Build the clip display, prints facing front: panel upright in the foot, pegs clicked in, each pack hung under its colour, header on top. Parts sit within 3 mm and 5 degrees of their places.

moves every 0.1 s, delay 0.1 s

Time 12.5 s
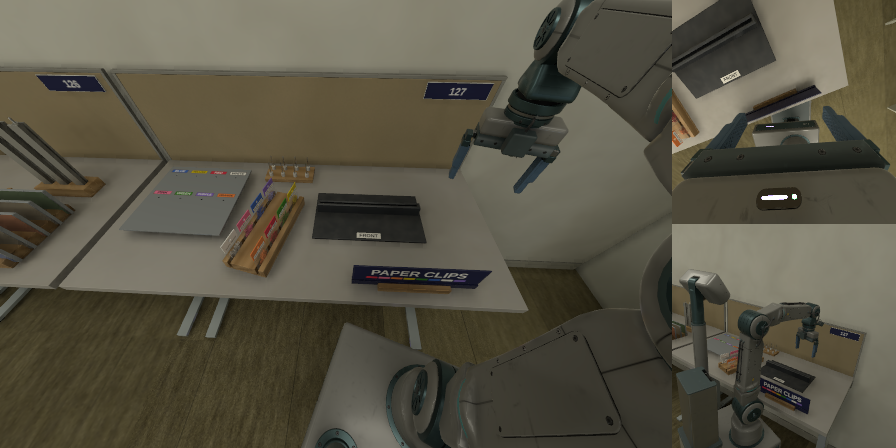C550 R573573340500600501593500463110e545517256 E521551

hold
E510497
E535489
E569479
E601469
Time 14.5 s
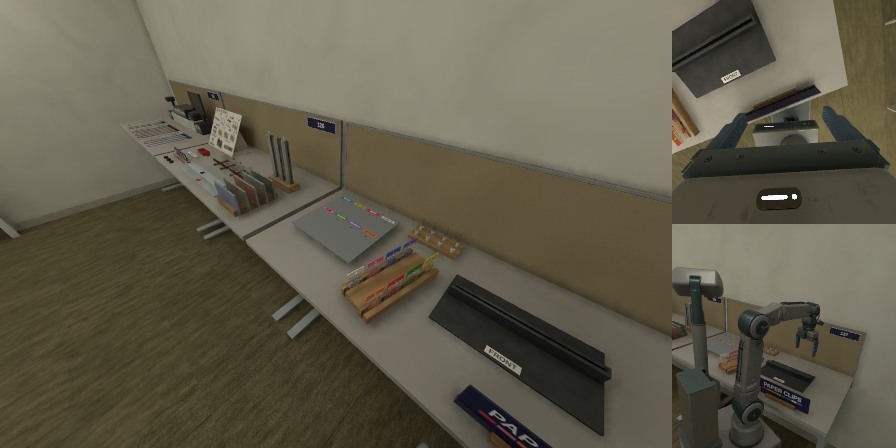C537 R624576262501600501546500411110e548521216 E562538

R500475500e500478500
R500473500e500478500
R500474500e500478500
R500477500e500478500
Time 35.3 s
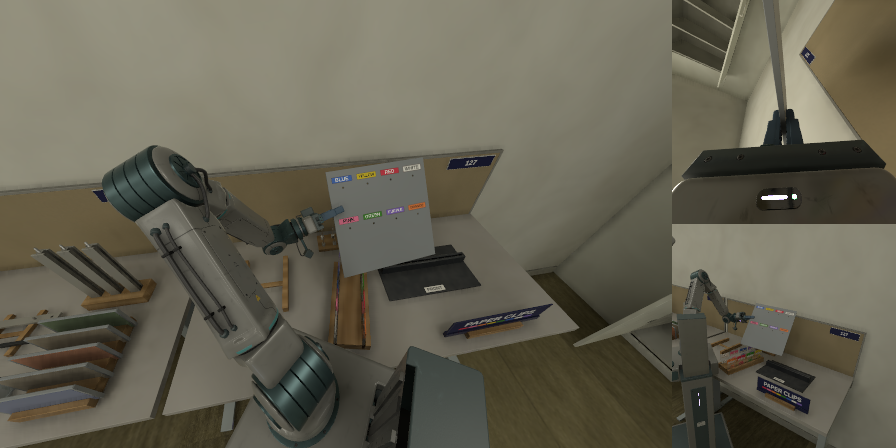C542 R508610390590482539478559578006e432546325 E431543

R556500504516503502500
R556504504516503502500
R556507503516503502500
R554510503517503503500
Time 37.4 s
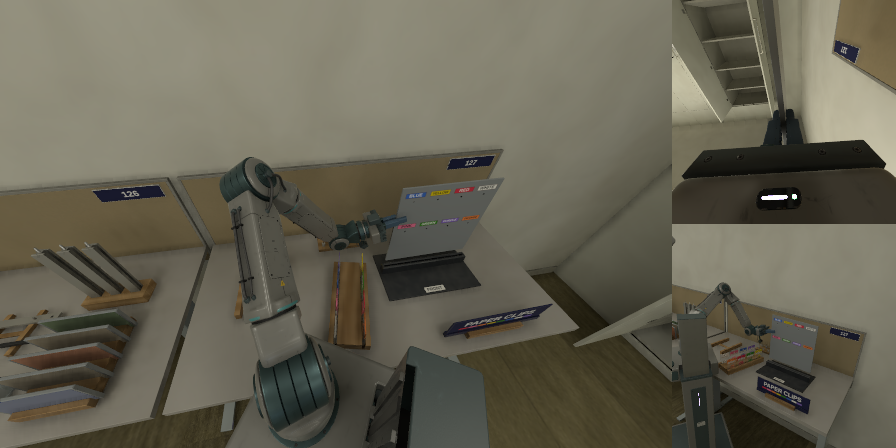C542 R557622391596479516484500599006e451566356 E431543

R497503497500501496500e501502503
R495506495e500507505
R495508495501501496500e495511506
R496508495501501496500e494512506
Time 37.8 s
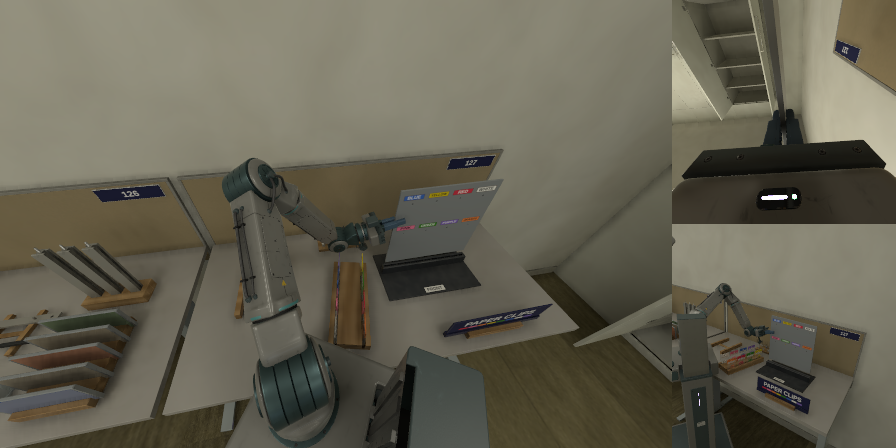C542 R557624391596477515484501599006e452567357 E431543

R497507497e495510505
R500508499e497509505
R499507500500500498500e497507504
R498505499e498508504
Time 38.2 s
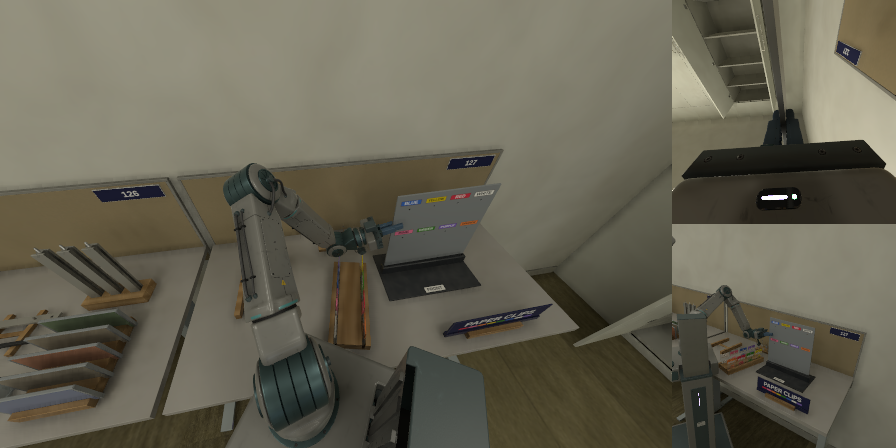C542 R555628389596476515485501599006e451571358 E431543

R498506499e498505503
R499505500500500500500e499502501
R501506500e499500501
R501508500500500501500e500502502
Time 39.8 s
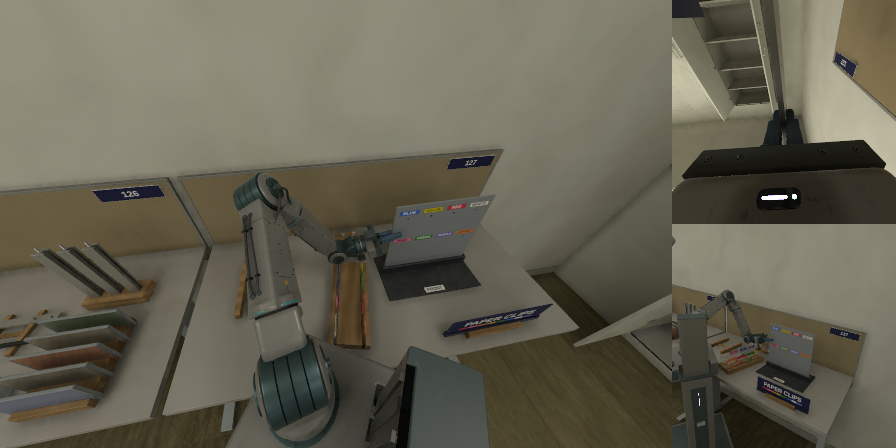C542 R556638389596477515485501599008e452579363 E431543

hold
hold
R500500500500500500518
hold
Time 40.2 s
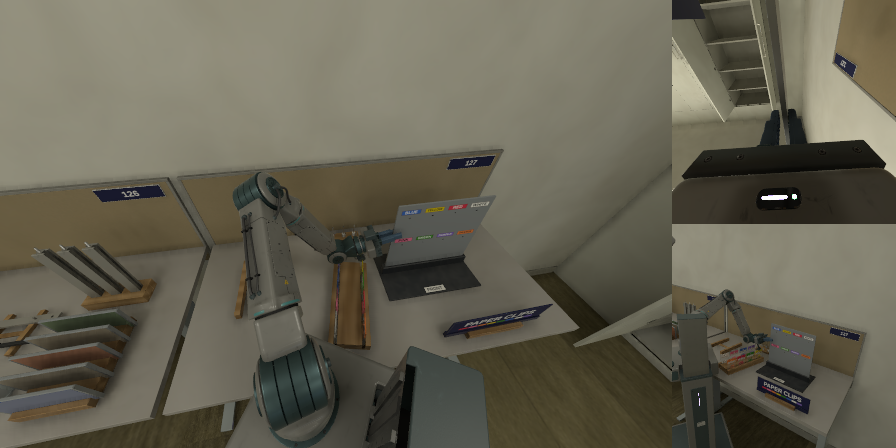C542 R556638389596477515485501599014e452578363 E431543

hold
hold
hold
hold
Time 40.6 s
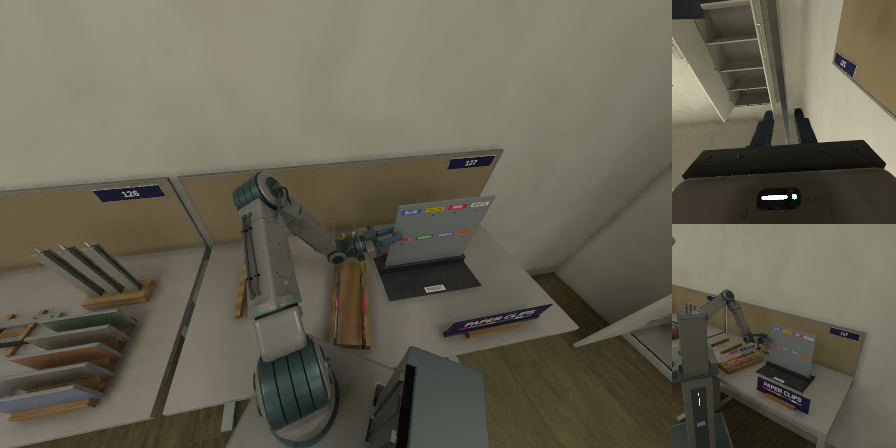C542 R556638389596477515485501599030e452578363 E431543

hold
R487499498
R473497495
R463496494
R461498494499500501500
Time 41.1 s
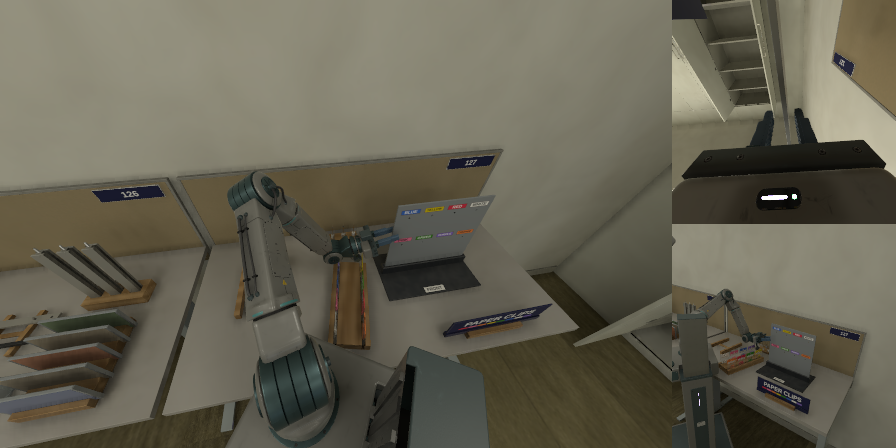C542 R550638388596478515485501599030e448577361 E431543

R463504500499501506500
R464511507498501511500
R460517515498500515500
R455522520498500517500
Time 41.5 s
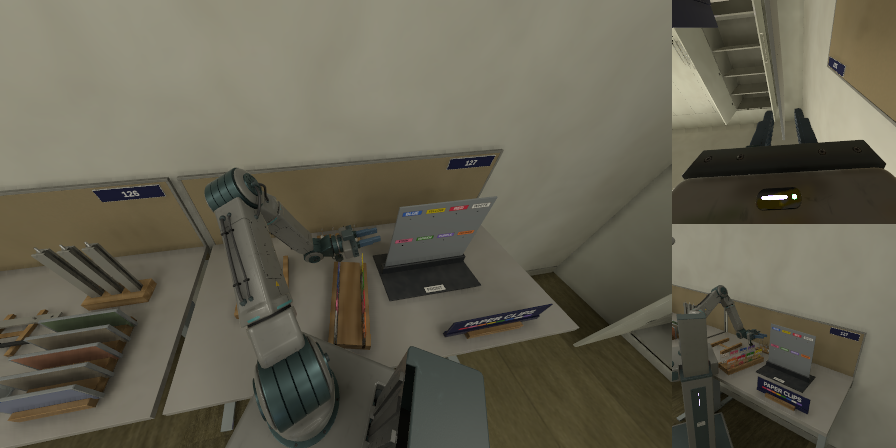C542 R535639389598486515485501599030e441571354 E431543

R452524524498500518500
R452524525497500518500
R452524526497500519500
R453524526497499519500e507494500
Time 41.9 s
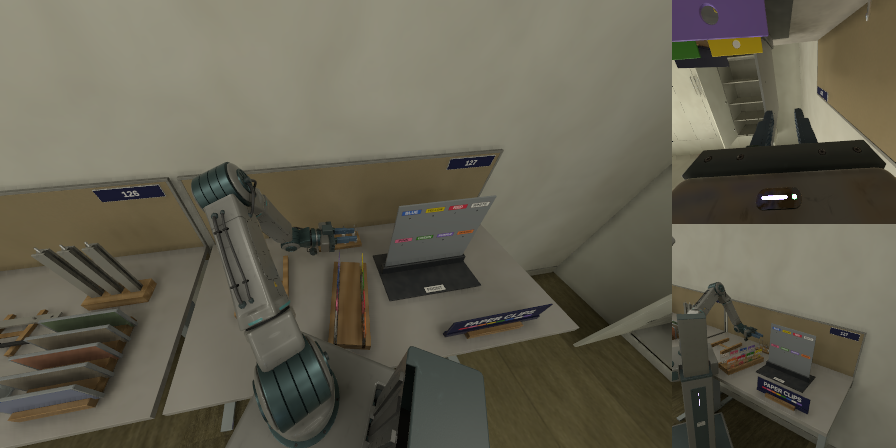C542 R515649399598511515485500599030e440565350 E431543

R453526526497499519500
R454528526497499519500
R455531526496500519500
R456533525496500518500
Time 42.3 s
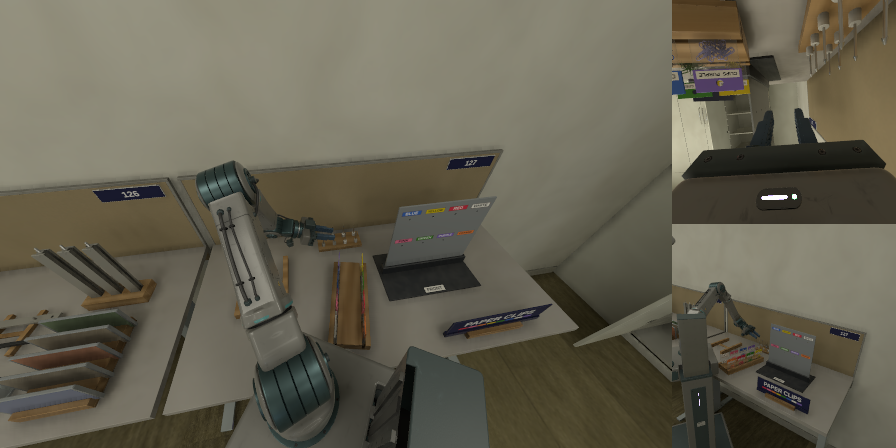C542 R495660410591538515484500599030e442565351 E431543

R460533524497500517500
R464530522497499516500
R474524517498499513500
R485517511499500510500
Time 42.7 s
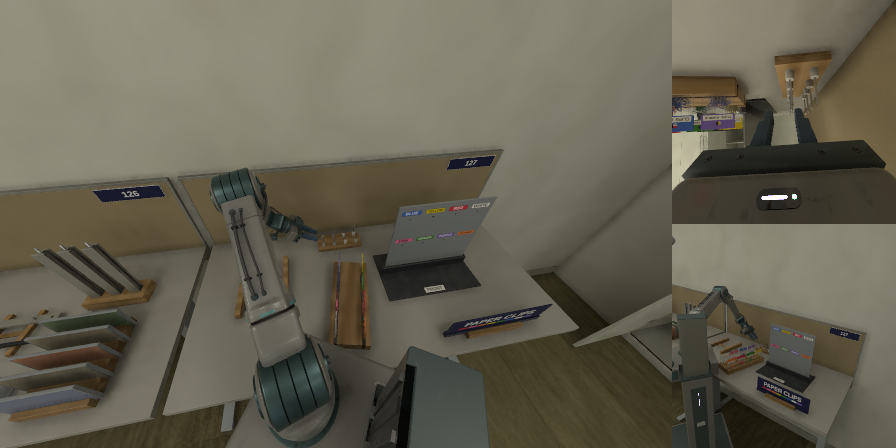C542 R477673420579560513484501599030e444572356 E431543

R494508505
hold
hold
hold
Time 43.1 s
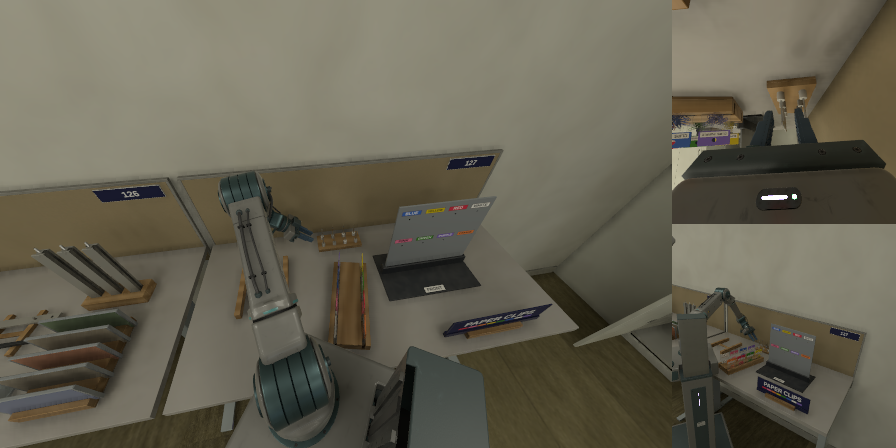C542 R473677424573567512484500599030e446574358 E431543

hold
hold
R504503500500500500497
R508507500499500500496
R515512500
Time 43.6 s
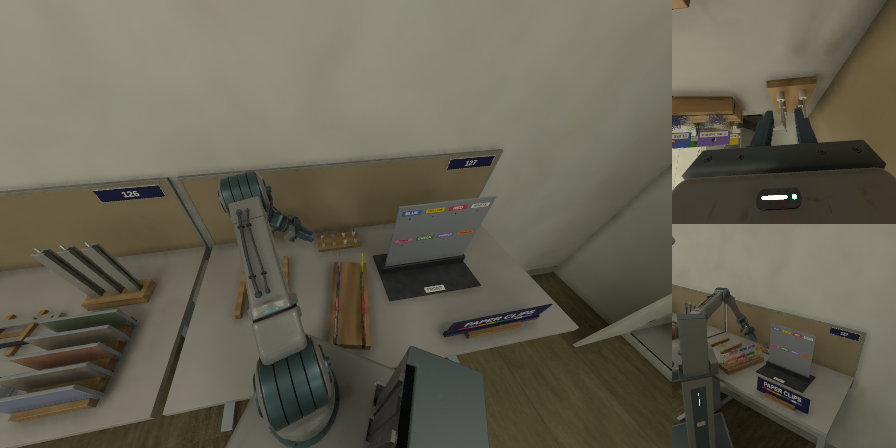C542 R473677424573567512484500599030e446574358 E431543

R519515500500500500497
R519516500
R517515500e509507506
R515512501
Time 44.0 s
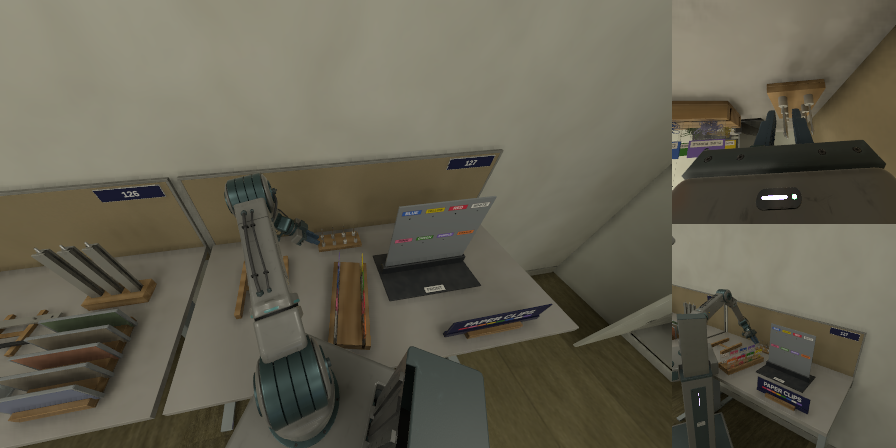C542 R481684423573567512484501599023e448577361 E431543

R512510502
R508507502
R505505501
hold
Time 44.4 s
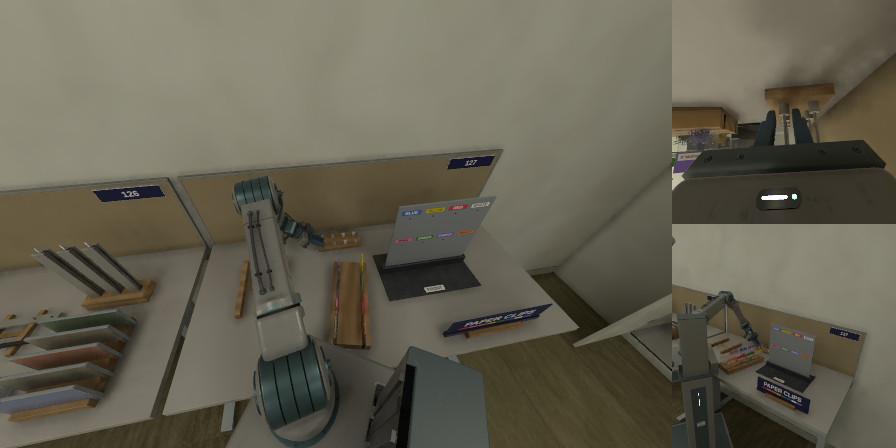C542 R485688424573567512484500599023e450580363 E431543

hold
R500499500500499500497
R500500500500500500496
R500500500500500500497
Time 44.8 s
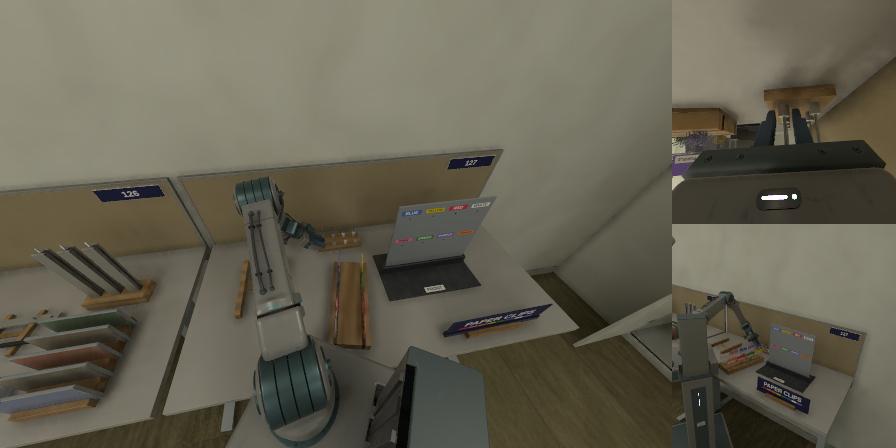C542 R486689424573567512483500599019e451580363 E431543

hold
R500499500500500500497
hold
hold
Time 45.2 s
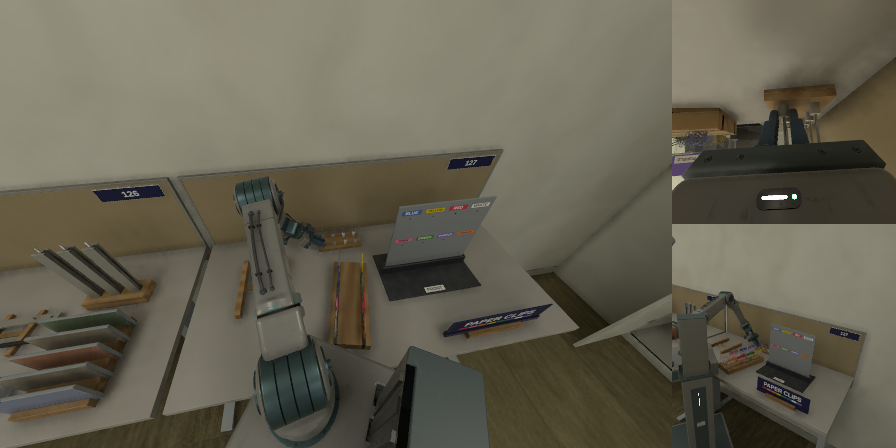C542 R486689424573567512483501599015e451580363 E431543

R500497499
R500493499
R500491500
R500491500
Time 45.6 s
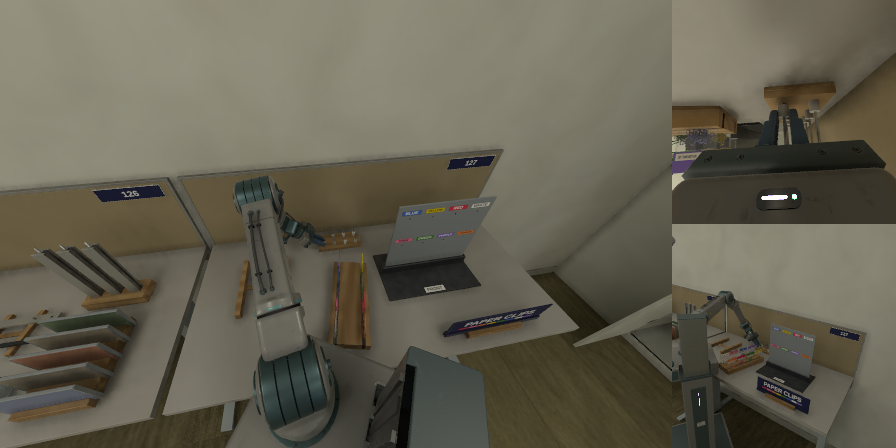C542 R486687424573567512484500599015e451579362 E431543

hold
hold
hold
hold
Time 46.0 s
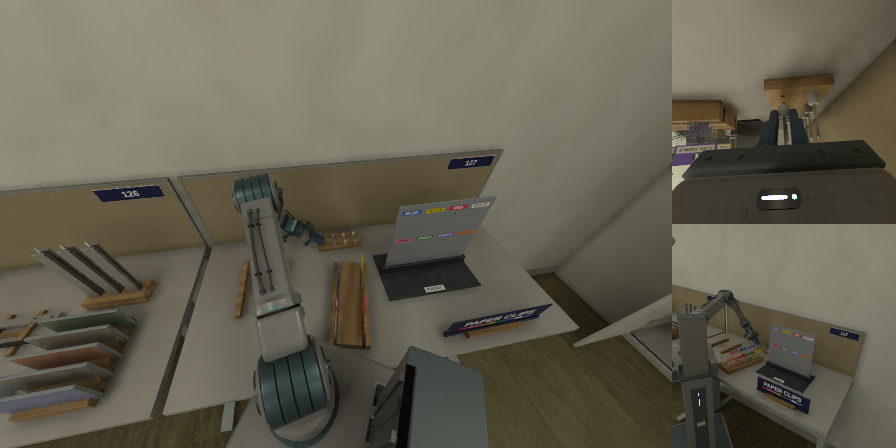C542 R486685424573567512484500599015e451577362 E431543

R501493498500501501492
R501486495501502502492
R504480485501504505493
R507478474501506508500
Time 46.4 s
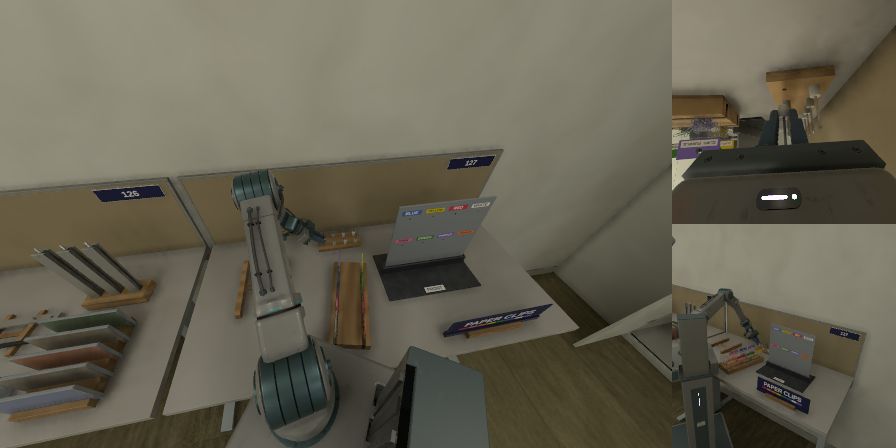C542 R487682423572568511485500599014e452574361 E431543

R510476465502508511500
R511474459502509512500
R511474457502510512500
R511474456502510512500
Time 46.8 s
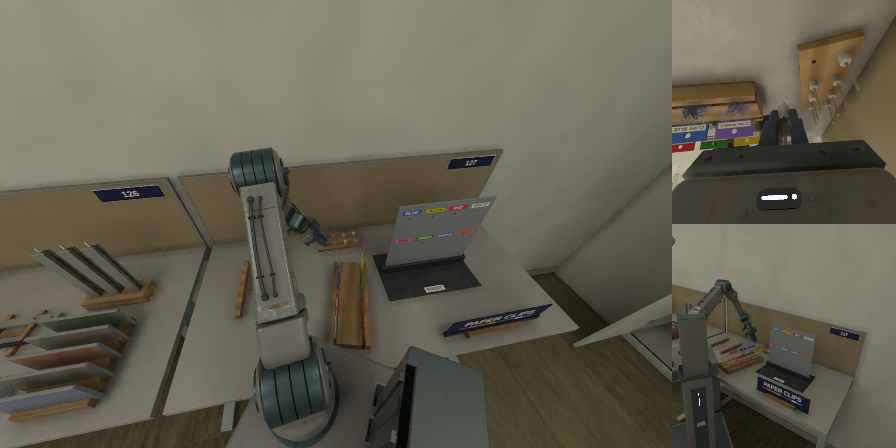C542 R490672410563577507495495600014e459557352 E431543

R511475456502509512500
R512475456502509512500
R511475456502510512500
R510475457502510513500
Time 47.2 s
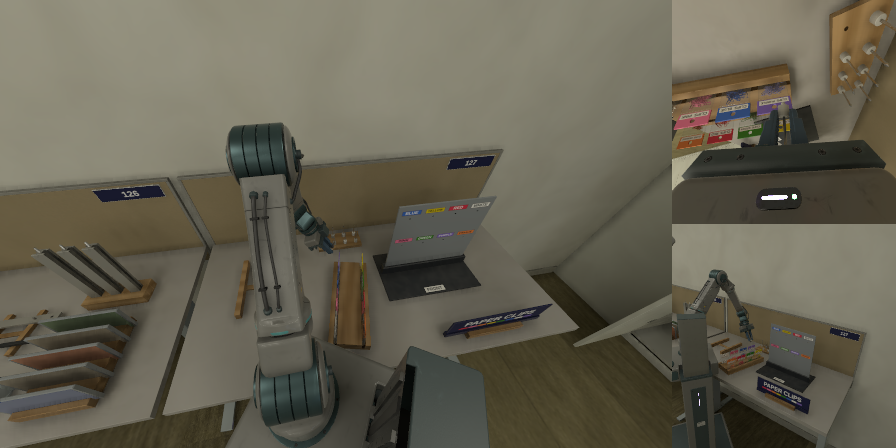C542 R495660389548588502512491599014e469540337 E431543

R509478459502509512500
R509481463502508510500
R506485472501506507500
R504490482501504505500
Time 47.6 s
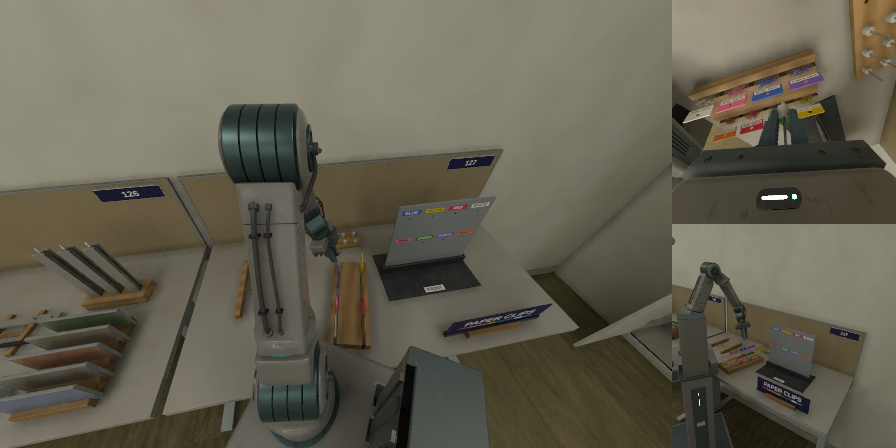C542 R498652374535594501524490597014e477528318 E431543

R502495491
hold
hold
hold
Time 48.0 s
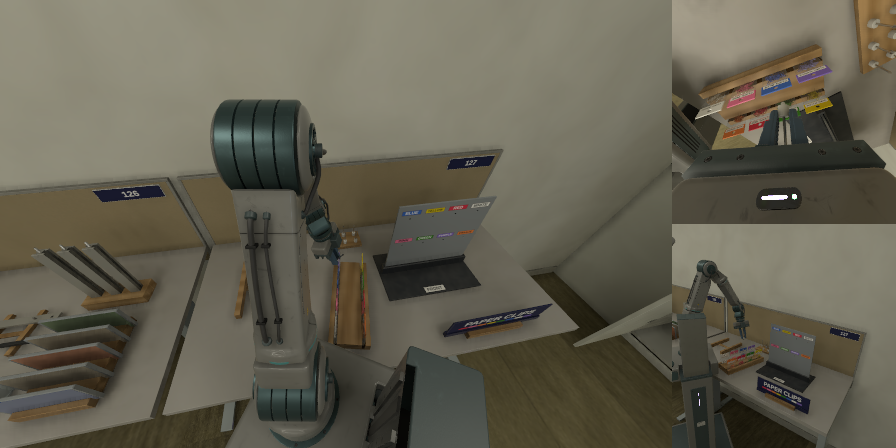C542 R499649369530595501528490596014e479526312 E431543

hold
hold
B493500496
B481500488
R502500499500500501500 B466501478
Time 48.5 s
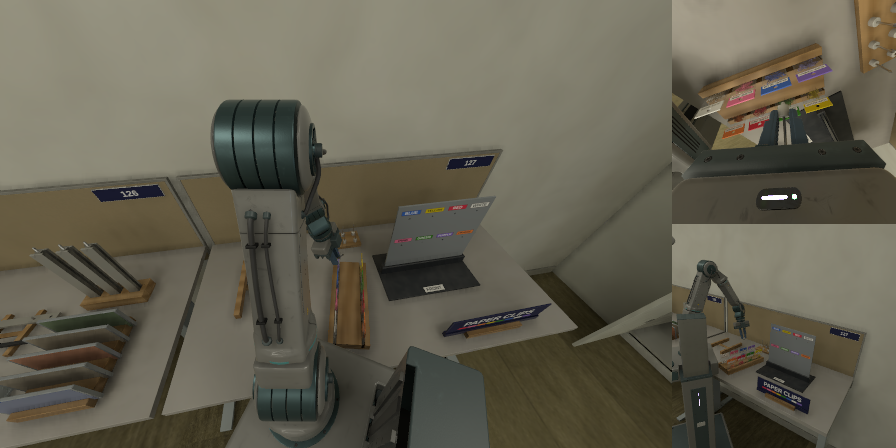C542 R499649369531595500528491596014e480526312 E431543

R504500499 B454501469
B445502465
B439502462
B437502460
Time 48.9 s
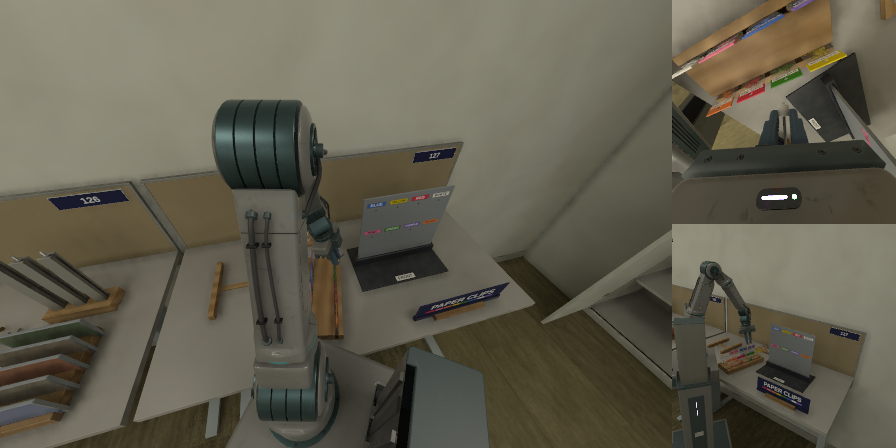C542 R499649369530595500528491596014e476526313 E431543

B438502462
B443502464
B450502469
B461501476
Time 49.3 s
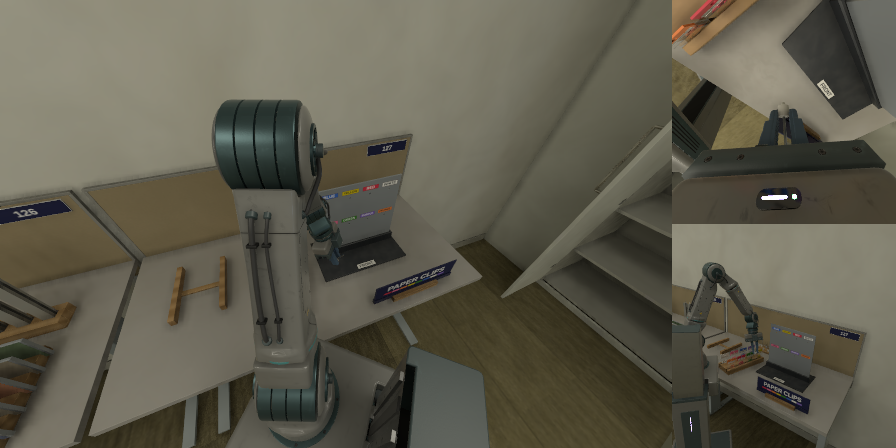C542 R499649369530595501528491596014e476526313 E431543

B473501485
B488500494
hold
hold
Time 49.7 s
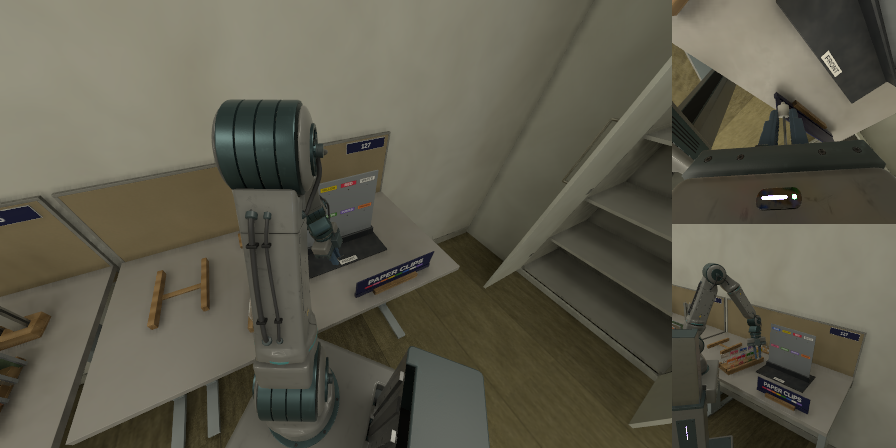C542 R499649369530596501528491596014e479526312 E431543

R504493502502503503500 B499500500
R512485503504506507500
R517479505507508511500
R517479507508509513500
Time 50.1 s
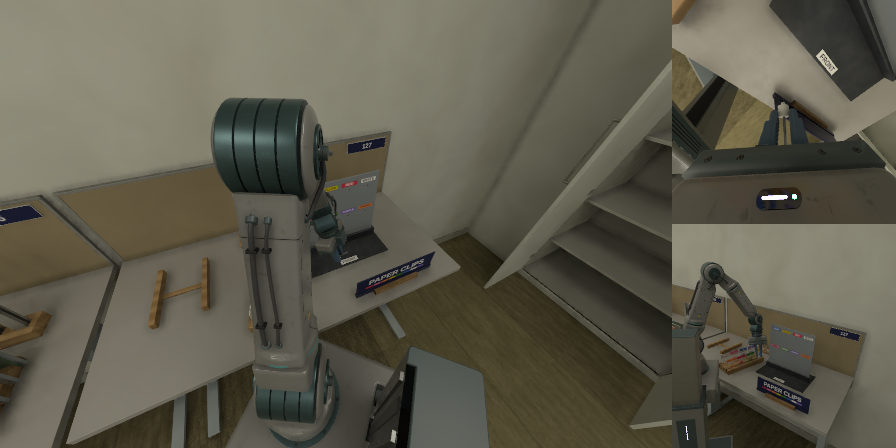C542 R502645370524597503534489593014e480525309 E431543

R518482511508509514500
R520486515509509514500
R522492519509510514500
R522497523509510514500
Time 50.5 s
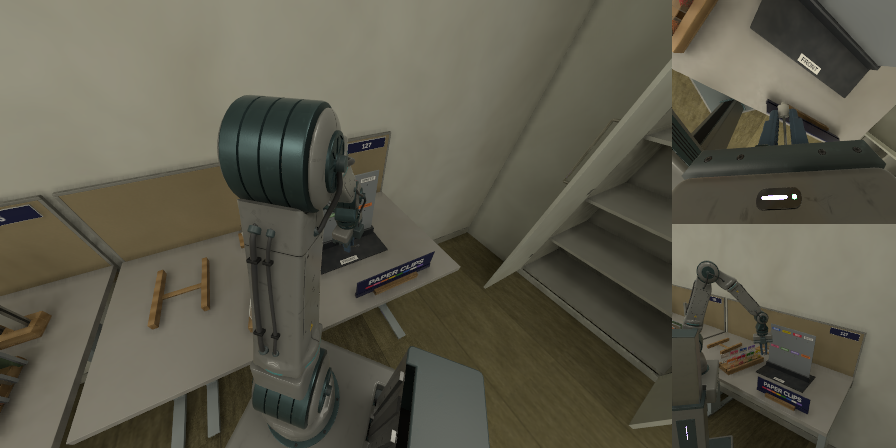C542 R511638375506599514549485586014e486523303 E431543

R522502526509510514500
R522506529509510513500
R522509532509510513500
R521512535509511513500
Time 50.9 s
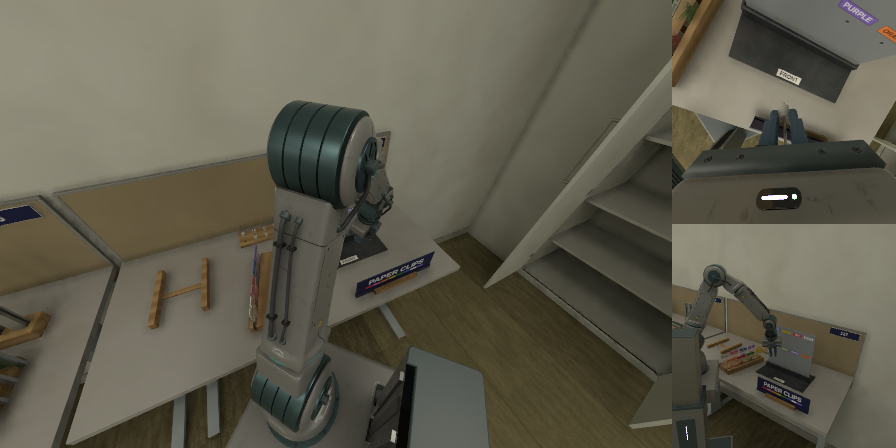C542 R521639386490596527564486576014e494526309 E431543

R522516537509512512500
R521518538509512512500
R521520539509512512500
R520521540509512512500e540528519
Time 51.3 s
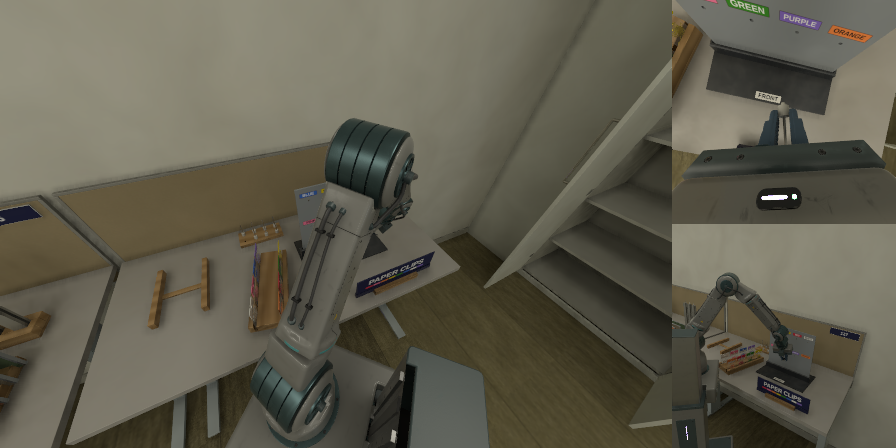C542 R530646402479589541578490562014e508534319 E431543

R518522541508513511500e539531518
R516521540508513510500e536532516
R511518536508511509500e529529513
R507513530507509508500
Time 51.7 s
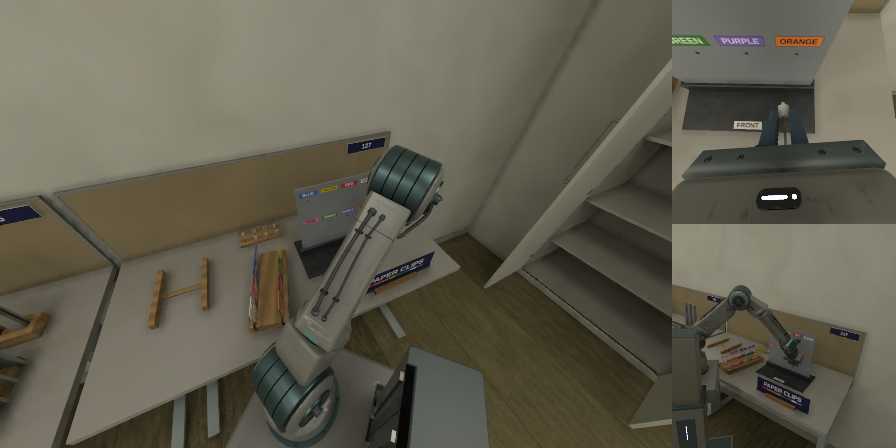C542 R538655418474579555589497546014e524547327 E431543

R500507523504506505500
R495503517
R494500509
hold
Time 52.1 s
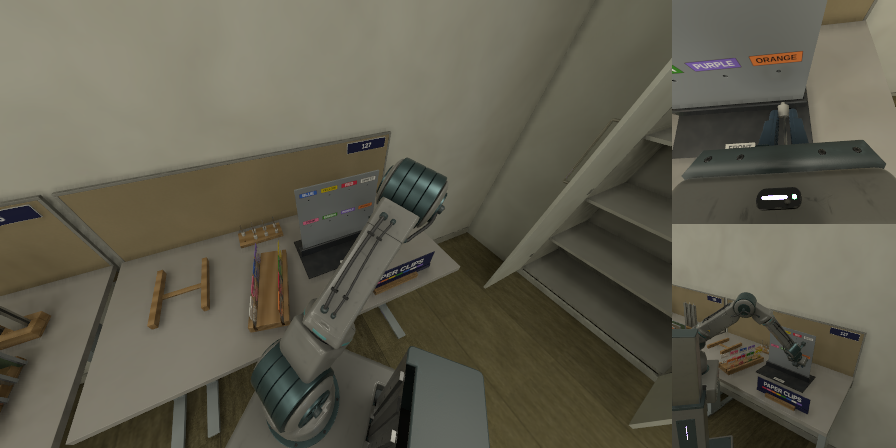C542 R539658427474575561592500540014e530554331 E431543

hold
hold
hold
R498499504
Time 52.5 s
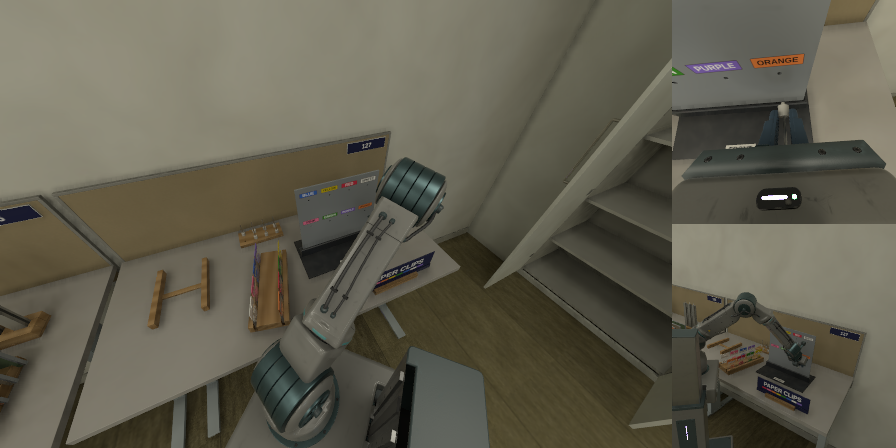C542 R538657427474575561592500540014e529554332 E431543

R496497507
R494497510499500500500
R494496511498501499500
R493496512498501499500
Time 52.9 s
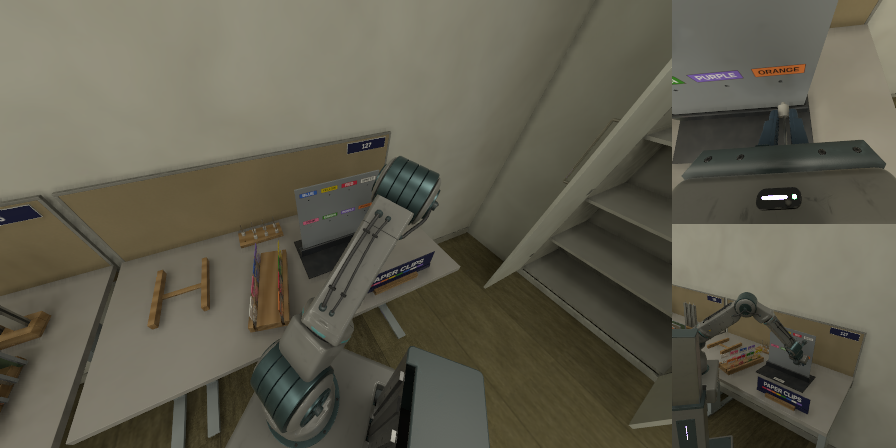C542 R537656431474575560592500540014e527554334 E431543

R493495512498501499500
R494497511
R496498510
R497500507
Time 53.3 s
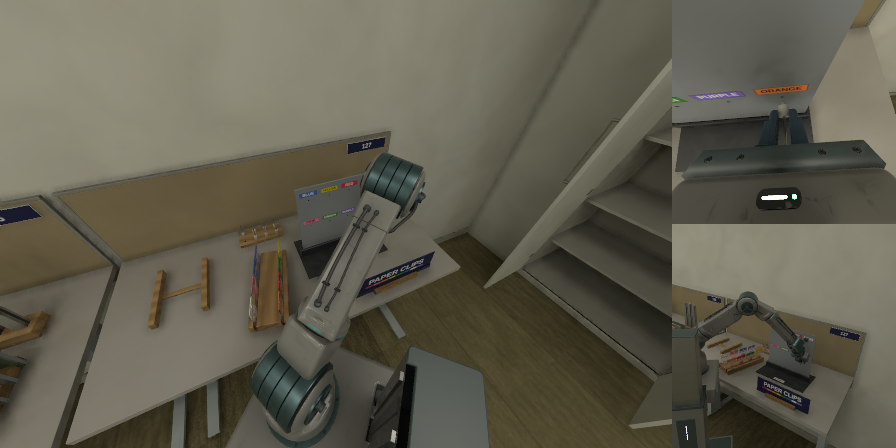C542 R534655436475577559592500539014e523554338 E431543

R498499505
R497500504
R497500504
R497500506
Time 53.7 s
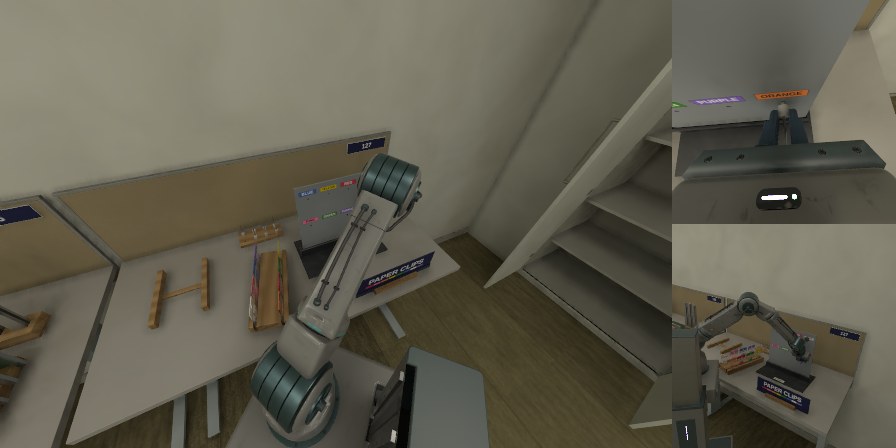C542 R533655438475577559592500539014e521555339 E431543

R495500508
R494500509
R494500509
hold
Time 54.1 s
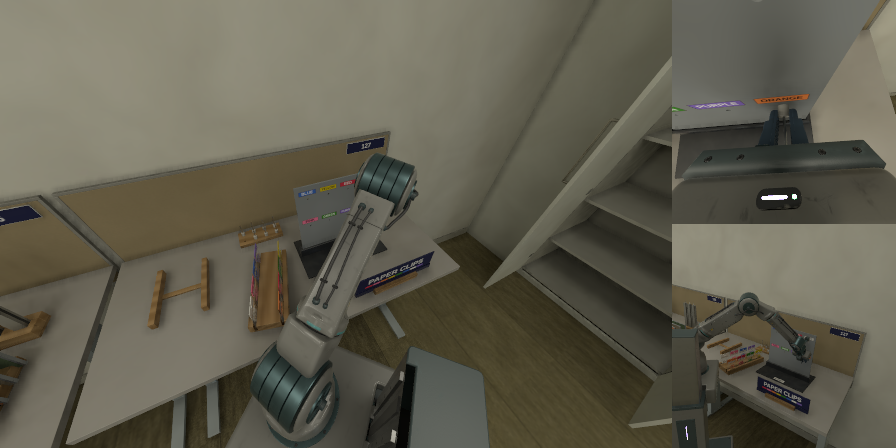C542 R532655440476577558592500539014e520556341 E431543

hold
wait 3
R497500505
R497500504
R498500503
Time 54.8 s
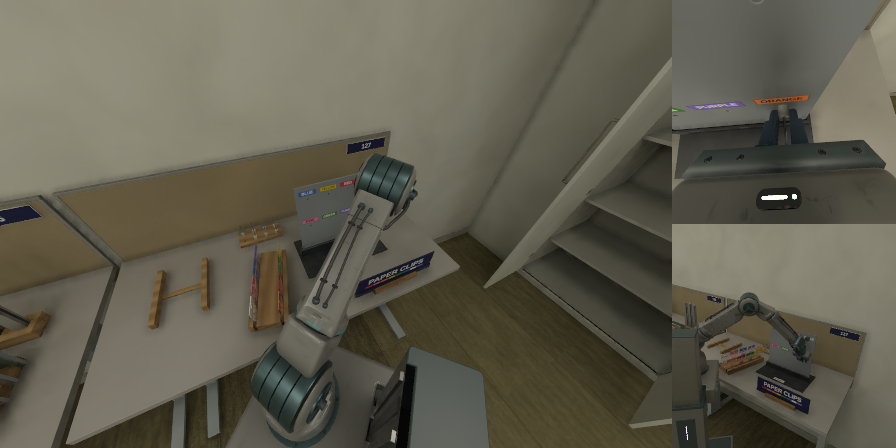C542 R532655440476577558592500539014e520556341 E431543

R498500502501500500514
R498500502
hold
R501501499
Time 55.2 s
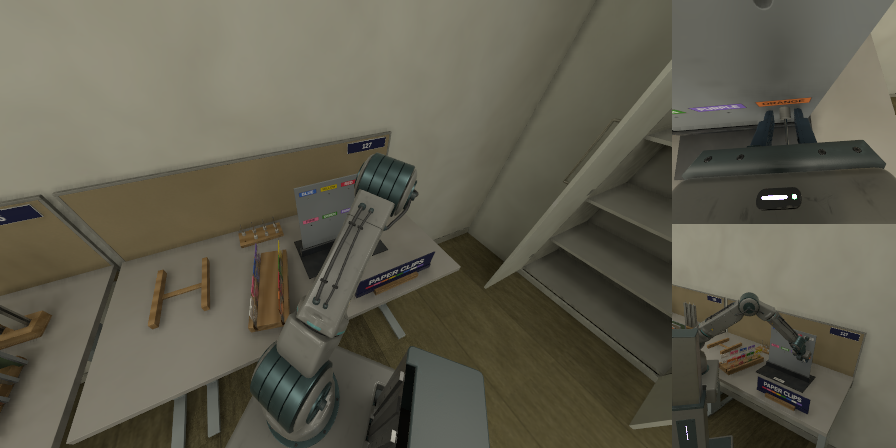C542 R532655440476577559592499539028e520556341 E431543

hold
R502500499
hold
hold
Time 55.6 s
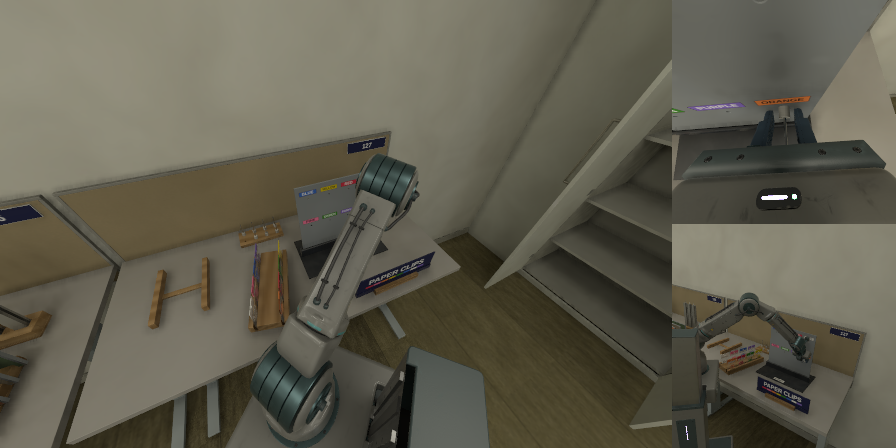C542 R533655440476577559592499539028e521556340 E431543

hold
R503495490
R507489481
R510485475500499499500
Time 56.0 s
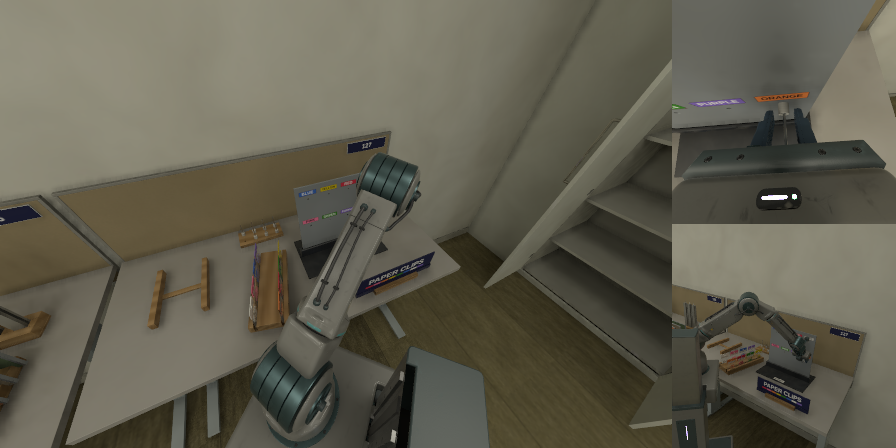C542 R534654437476577559592499539028e521555339 E431543

R508486475500497498500
R499488475499492494500
R490488474498488490500
R479487473497487488500
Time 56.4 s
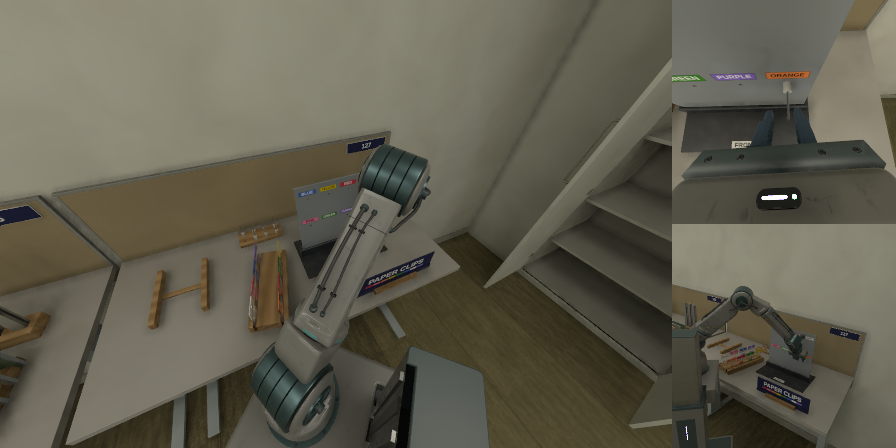C542 R535648426476579557589494546028e521548331 E431543

R471487473496486488500
R464487473495485488500
R460488474495486488500
R457490475496486488500
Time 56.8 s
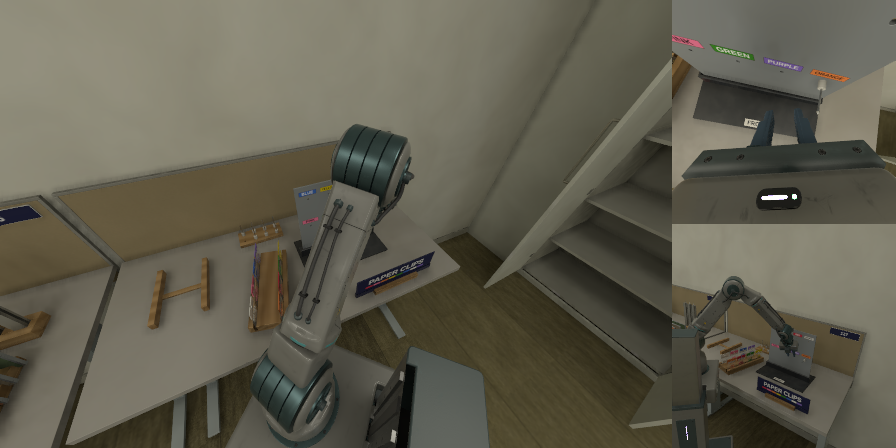C542 R522643415480586547575482563028e510538325 E431543

R456491477496485488500
R455493479496485488500
R455494481496485488500
R454496483496485488500
